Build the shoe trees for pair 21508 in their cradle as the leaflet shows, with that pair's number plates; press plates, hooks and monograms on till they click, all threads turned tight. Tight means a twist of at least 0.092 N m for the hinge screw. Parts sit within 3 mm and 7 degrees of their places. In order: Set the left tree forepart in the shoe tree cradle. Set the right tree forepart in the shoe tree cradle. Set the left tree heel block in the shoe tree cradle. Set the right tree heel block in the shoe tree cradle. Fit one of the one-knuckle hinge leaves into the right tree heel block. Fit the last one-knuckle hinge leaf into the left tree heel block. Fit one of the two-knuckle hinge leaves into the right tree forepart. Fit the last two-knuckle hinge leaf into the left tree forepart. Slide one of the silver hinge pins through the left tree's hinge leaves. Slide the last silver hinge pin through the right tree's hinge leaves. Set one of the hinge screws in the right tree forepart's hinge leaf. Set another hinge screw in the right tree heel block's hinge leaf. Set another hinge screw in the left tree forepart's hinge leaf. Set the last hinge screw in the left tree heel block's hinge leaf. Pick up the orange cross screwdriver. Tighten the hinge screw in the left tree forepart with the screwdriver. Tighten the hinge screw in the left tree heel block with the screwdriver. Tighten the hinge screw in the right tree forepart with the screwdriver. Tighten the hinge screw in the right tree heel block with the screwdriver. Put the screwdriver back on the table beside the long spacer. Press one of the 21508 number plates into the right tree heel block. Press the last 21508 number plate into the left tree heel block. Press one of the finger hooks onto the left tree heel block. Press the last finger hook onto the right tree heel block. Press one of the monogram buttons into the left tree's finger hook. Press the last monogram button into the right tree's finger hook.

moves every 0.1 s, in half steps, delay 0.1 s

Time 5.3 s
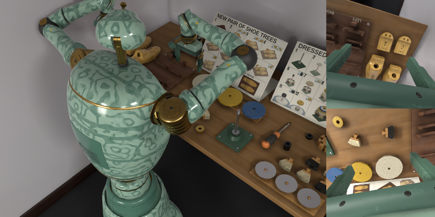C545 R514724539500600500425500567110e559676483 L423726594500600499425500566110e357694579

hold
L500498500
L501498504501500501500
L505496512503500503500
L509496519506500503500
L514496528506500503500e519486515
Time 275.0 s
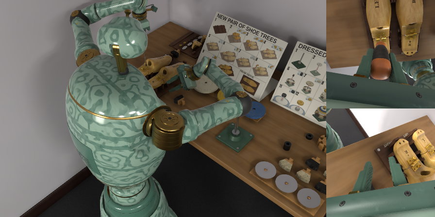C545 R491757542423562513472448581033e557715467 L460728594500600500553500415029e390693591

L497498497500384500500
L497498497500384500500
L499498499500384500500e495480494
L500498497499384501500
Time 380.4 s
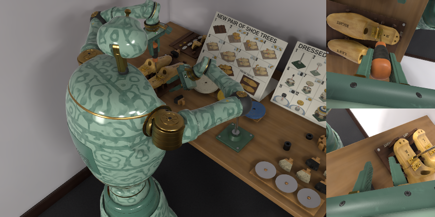C545 R491757542423562513472448581033e557715467 L475728570499600499437499423029e412698595

L499496499500386500500
L500496500500384500500
L500498500500386500500
L499498499500386500500
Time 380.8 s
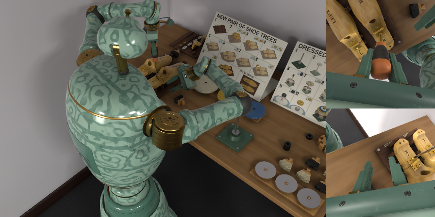C545 R491757542423562513472448581033e557715467 L475728570499600500513500401029e409690594

L499498499500384500500
L499498499501386501500
L500498500501386501500
L500498500500384500500
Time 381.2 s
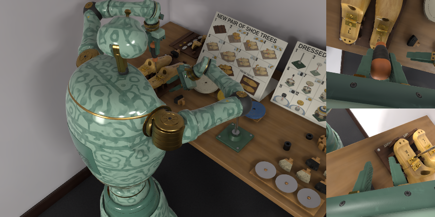C545 R491757542423562513472448581033e557715467 L475728570499600500583500444029e408685593

L499498499500384500500
L499498499500386500500
L499498499500386500500
L499498499500384500500
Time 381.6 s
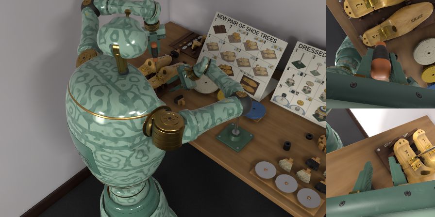C545 R491757542423562513472448581033e557715467 L475728570500600500597500525029e406680592

L499498499500384500500
L500498500500384500500
L501498499500384500500
L501498499500384500500
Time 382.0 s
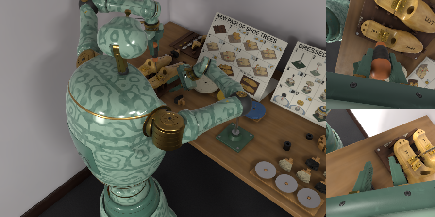C545 R491757542423562513472448581033e557715467 L475728570500600500545500589029e406674590

L499498499500386500500
L499498499500386500500
L499498499500384500500
L500500500500392500500e497492497
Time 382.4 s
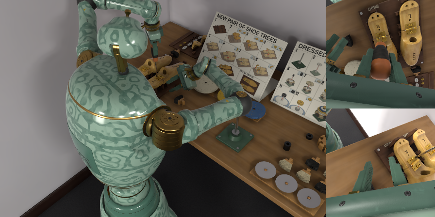C545 R491757542423562513472448581033e557715467 L475728570499600500463500593029e405668587

L500506500499432499500
L500514500499474499500
L499510499
L499504499
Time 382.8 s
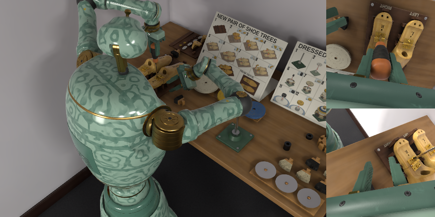C545 R491757542423562513472448581033e557715467 L475730570500600499429500570029e405668587

hold
hold
L499502499500550500500
L499502499500598500500
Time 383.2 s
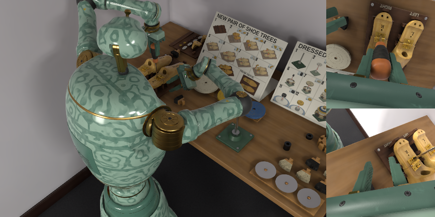C545 R491757542423562513472448581033e557715467 L475730570500600500431500572029e405668587

L500502500500618500500
L500502500500620500500
L499502499500620500500
L499502499500620500500
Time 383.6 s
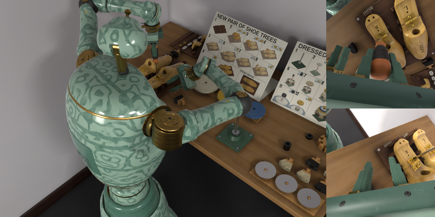C545 R491757542423562513472448581033e557715467 L475730570500600500508500600029e406674590

L499502499500620500500
L499502499500622500500
L499502499500622500500
L499502499500620500500
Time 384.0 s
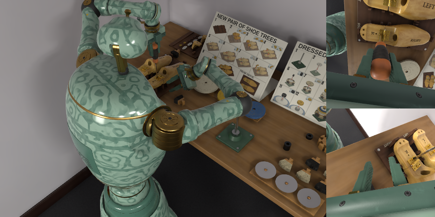C545 R491757542423562513472448581033e557715467 L475730570500600500582500558029e407680592

L499502499500622500500
L499502499500622500500
L499502499499620501500
L499502499499620501500
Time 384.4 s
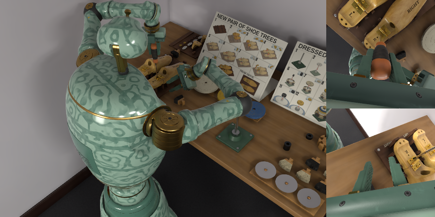C545 R491757542423562513472448581033e557715467 L475730570500600501597500474029e408686594

L499502499500622500500
L499502499500622500500e504524504
L499502499499620501500
L499502499499622501500
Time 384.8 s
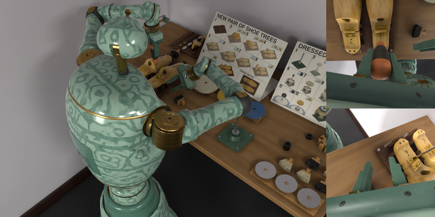C545 R491757542423562513472448581033e557715467 L475730570500600501543501410029e409691595

L499502499499622501500
L499502499499616499500e504522502
L499502499499588499500
L499502499500558500500
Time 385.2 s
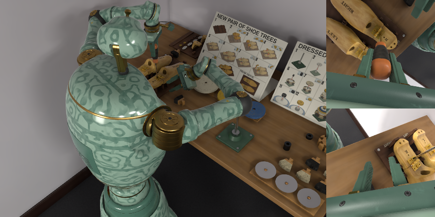C545 R491757542423562513472448581033e557715467 L475730570500600500461500408029e411696595

L499502499499544501500
L499502499499540501500
L499502499499540501500
L499502499500538500500
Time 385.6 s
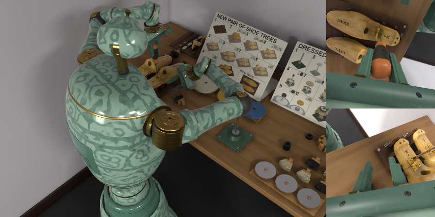C545 R491757542423562513472448581033e557715467 L475730570500600500434500425029e411698595

L499502499499524501500
hold
hold
hold
L499494499500484500500
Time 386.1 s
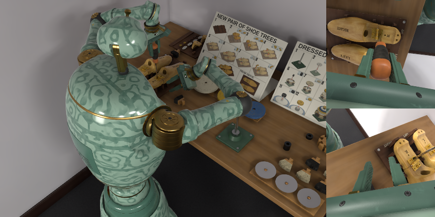C545 R491757542423562513472448581033e557715467 L475730571500600500424500435029e412700595

L499486499499464501500
L499488499499430501500
L499494499500402500500
L499498499500388500500
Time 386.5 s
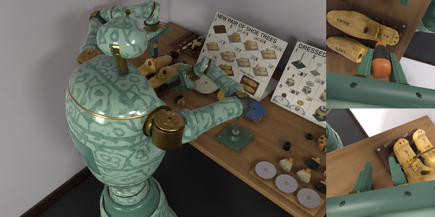C545 R491757542423562513472448581033e557715467 L475729570499600499444499417029e411696595

L499498499500384500500
L500496500500384500500
L500496500500384500500
L499498499500384500500
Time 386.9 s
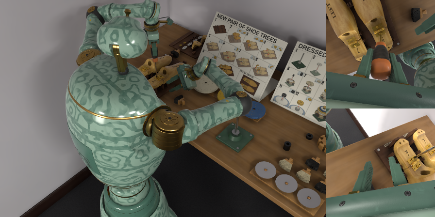C545 R491757542423562513472448581033e557715467 L475728570500600500524500403029e409690594

L499498499501384501500
L499498499501386501500
L501498499500384500500
L499498499500384500500
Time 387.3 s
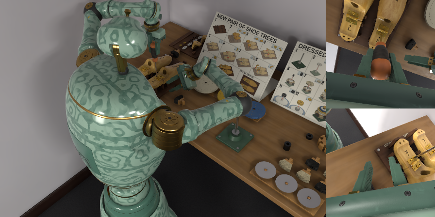C545 R491757542423562513472448581033e557715467 L475728570499600500589501453029e408685593

L499498499500386500500
L499498499500386500500
L500498500500386500500e493468490
L500498500500384500500
